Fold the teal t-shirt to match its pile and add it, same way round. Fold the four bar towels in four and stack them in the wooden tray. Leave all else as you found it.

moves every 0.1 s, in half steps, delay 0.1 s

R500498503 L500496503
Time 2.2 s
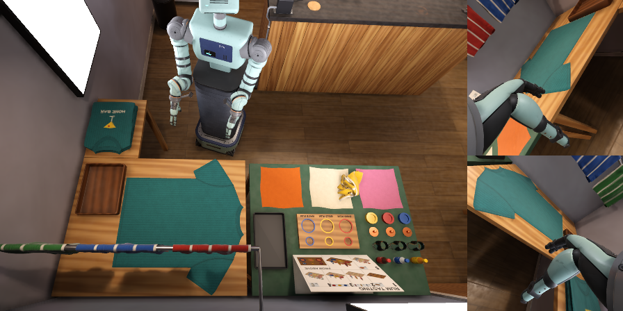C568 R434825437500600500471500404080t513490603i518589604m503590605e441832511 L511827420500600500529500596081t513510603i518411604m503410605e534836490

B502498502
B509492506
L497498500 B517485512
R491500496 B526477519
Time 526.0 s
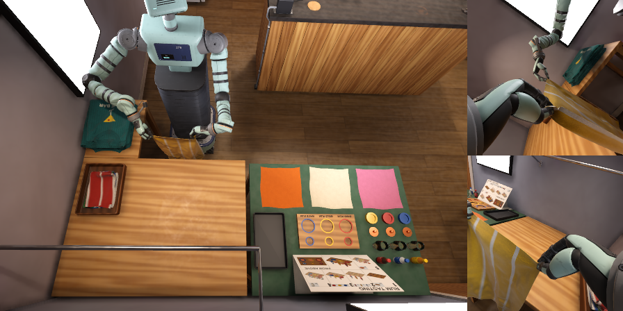C568 R405812401549587493508487401000t513538602i516546605m504543603e322790471 L462812400454587483589546497000t513464603i517454605m504457603e500818468

R497544490 L499546492494494498500e503514517
R498544489503502502500 L500544490491494499500e504512515
R498544489 L500544490491492499500e506512516
R498542486503500502500 L498544489491492499500e505510513
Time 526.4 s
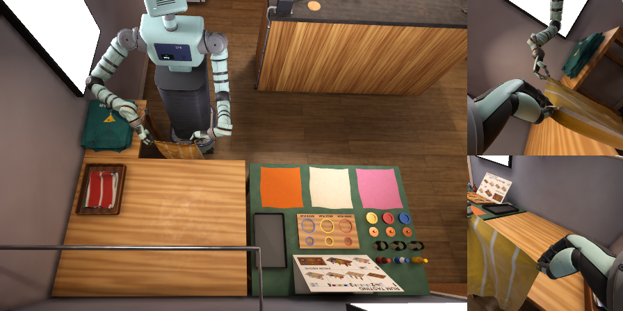C568 R404823398547588495507490401000t513538602i516546605m504543603e325795471 L462823397456587477589545499000t513463603i517454605m504457603e500821472

R498542482503500502500 L498542486491492499500e505508511
R499542480503500502500 L498542482491492499500e505506506
R498542479505500503500 L498542479491492499500e505504503
R497540476505502503500 L499542477490492497500e504500501
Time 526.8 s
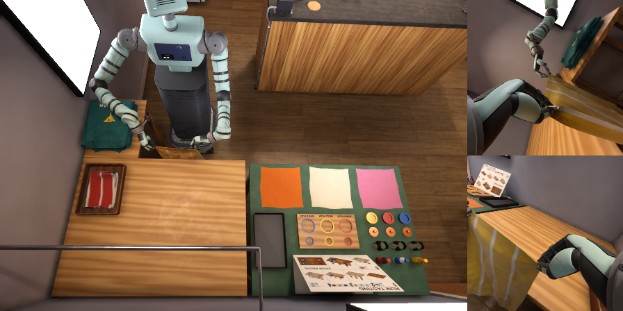C568 R404833394546589497508493401000t513538602i516546605m504543603e328798470 L461833393458585469590544501000t513463603i517454605m504457603e502823474

R497540473503502502500 L499540477490492497500e504498498
R498538472503500502500 L499538474491492499500e503494495
R499538470503500502500 L498538472491490499500e501492491
R498538469502500504500 L499538470491490499500e492490487
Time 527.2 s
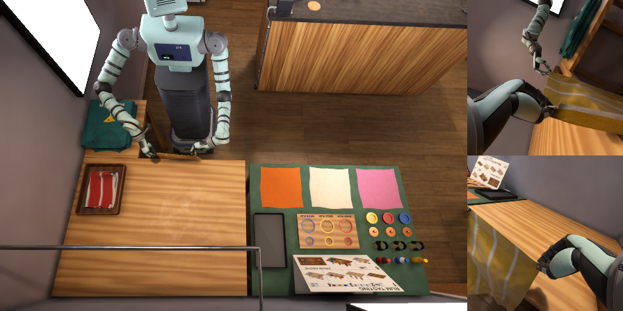C568 R403843387545590501508497400000t513538602i516546605m504543603e334800467 L460843387461583461590543503000t513463603i517454605m504457603e502823474

R498536469502502504500 L498536472491492499500e490488483
R499530474503502502500 L499528477492494497500e494488484
R500518483503500502500 L500518483494494498500e498490486
R499506492 L500508493
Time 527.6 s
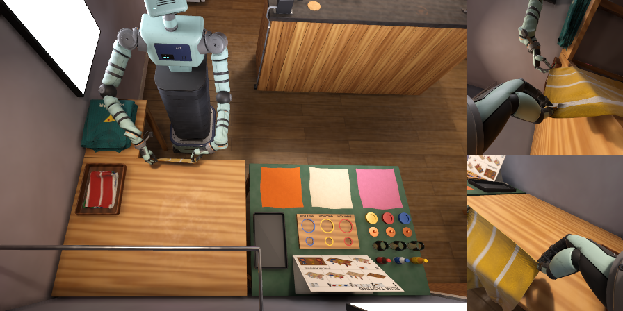C568 R403852381543590503507500400000t513538602i516546605m504543603e341801464 L460852380465581454590542506000t513463603i517454605m504456604e501821472

hold
hold
hold
hold
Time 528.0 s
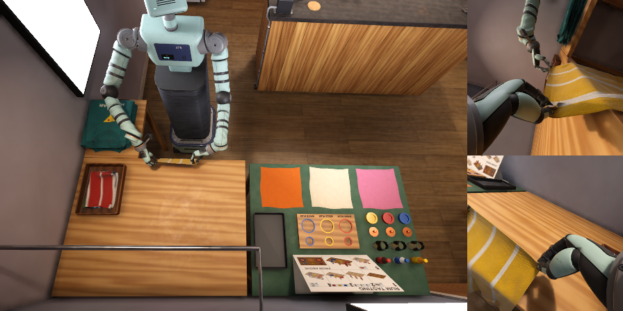C568 R403853379542591504508500400000t513538602i516546605m504543603e343801463 L460853379466581452590542507000t513463603i517454605m504456604e501820471

hold
hold
hold
hold
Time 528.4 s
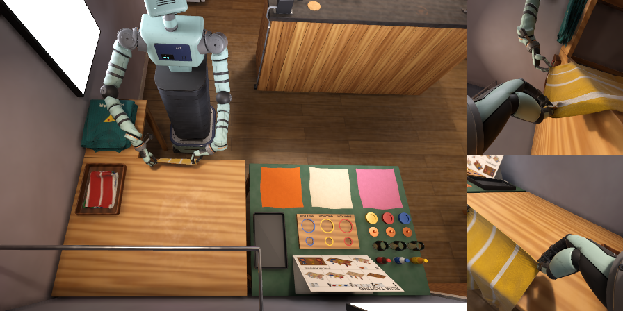C568 R403853379542591504507500400000t513538602i516546605m504543603e343801463 L460853379466581452590542507000t513463603i517454605m504456604e501820471

hold
hold
hold
hold
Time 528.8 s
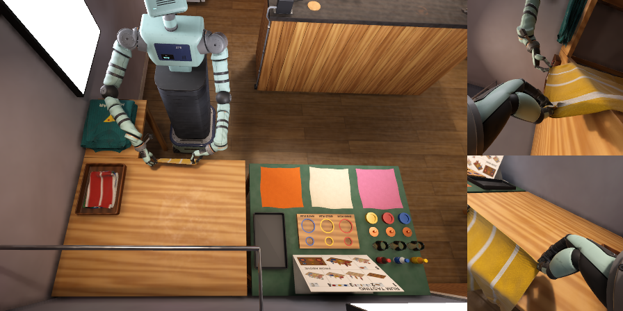C568 R403853379542591504507500400000t513538602i516546605m504543603e343801463 L460853379466581452590542507000t513463603i517454605m504456604e501820471

hold
hold
hold
hold
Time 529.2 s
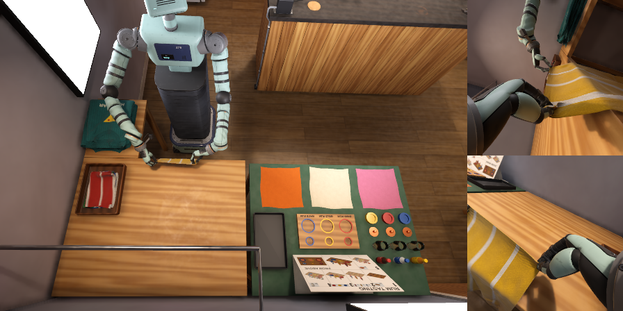C568 R403853379542591504507500400000t513538602i516546605m504543603e343801463 L460853379466581452590542507000t513463603i517454605m504456604e501820471

hold
hold
hold
hold
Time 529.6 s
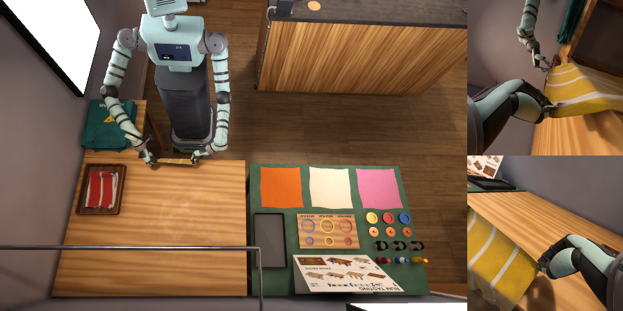C568 R403853379542591504507500400000t513538602i516546605m504543603e343801463 L460853379466581452590542507000t513463603i517454605m504456604e501820471

hold
hold
hold
hold
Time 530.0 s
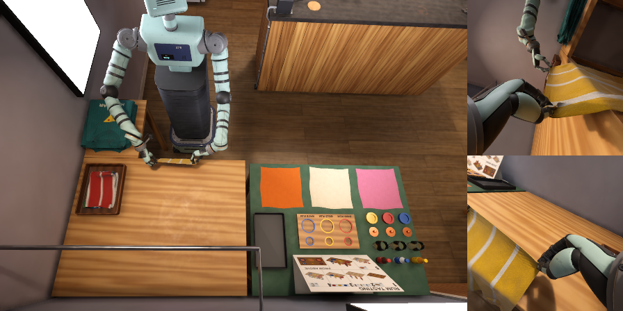C568 R403853379542591504507500400000t513538602i516546605m504543603e343801463 L460853379466581452590542507000t513463603i517454605m504456604e501820471

hold
hold
hold
hold
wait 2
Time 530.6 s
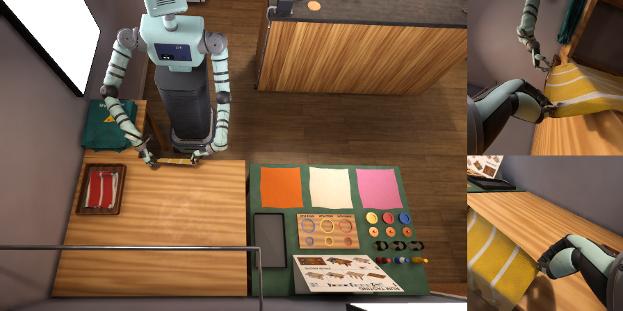C568 R403853379542591504507500400000t513538602i516546605m504543603e343801463 L460853379466581452590542507000t513463603i517454605m504456604e501820471

hold
hold
hold
R499496504 L502496504498504496500
L501496506496510492500
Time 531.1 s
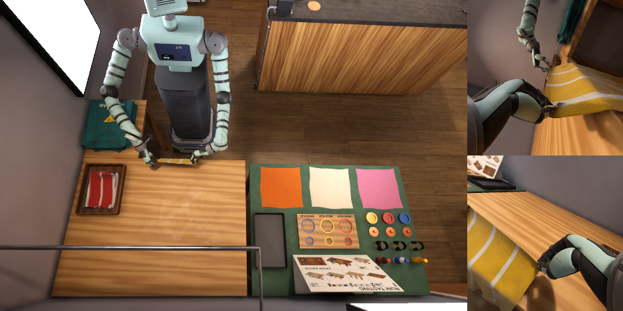C568 R403853379542591504507500400000t513538602i516546605m504543603e343801463 L460853379466581452591542506000t513463603i517454605m504456604e501820471

R500496507 L501494506493514490500
R500496510 L501494508491518489500
R500494510 L501494508492520487500
R501494508 L501494508492520487500
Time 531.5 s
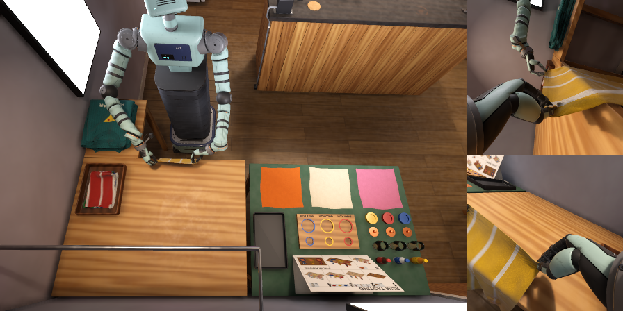C568 R403853381542591503507500400000t513538602i516546605m504543603e341801463 L460853380467581452594533491000t513463603i517454605m504456604e502818469

R500494507 L501494508490522486500
R500494507 L501494508490522486500
R501494508 L500494510490520486500
R500494510 L500494510492520487500
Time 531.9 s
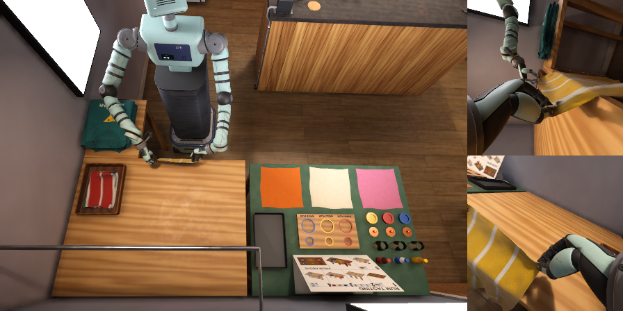C568 R403852382542591503507500400000t513538602i516546605m504543603e340801464 L460852381468581451594521474000t513463603i517455605m504456604e503816466

R500494510 L501494508492520487500
R501494508 L501494508490520486500
R500496507 L501494508490522486500
R500496507 L501494508492522487500
